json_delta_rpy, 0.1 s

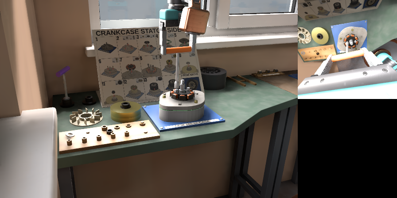R 645 -172 229, 0 0 -100, -86 -51 0, 89. Base. Camera 611 691 396, 14 -92 -36, -99 -14 -1

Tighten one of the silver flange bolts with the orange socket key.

{"arm": {"position": {"x": 0.0, "y": 0.2, "z": -3.8}, "grip": 0.72}}
